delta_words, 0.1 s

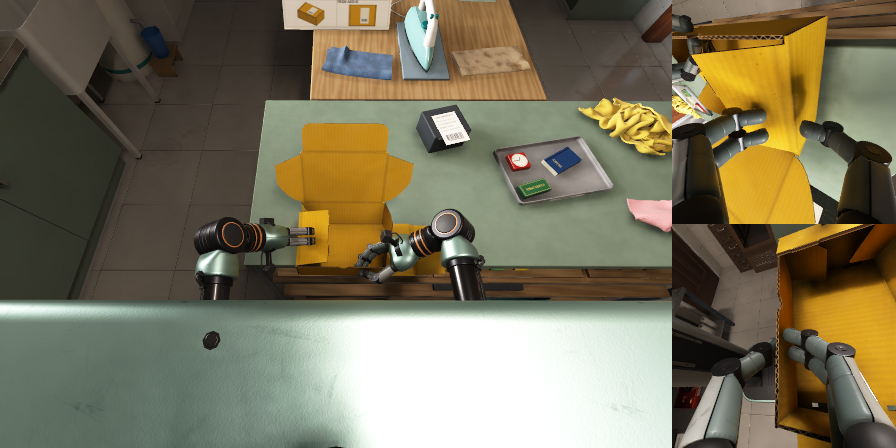R 68 719 200, -75 64 -18, -2 26 97, 2, tips 0 -9 145, 12 7 145, -12 12 146. L -87 694 277, 53 78 33, -85 50 18, 31, tips 0 24 130, 12 -25 132, -12 -23 131. Base. Head 0 66. Camera 1628, 0 91 41, 100 0 0

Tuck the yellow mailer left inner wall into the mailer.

R left 1 away 1 tipaway 0 open 8t500494500i500506501m500506501 L right 3 down 8 near 1 tipaway 0 open 3t500499500i500494506m500500500 B500500500 E501500
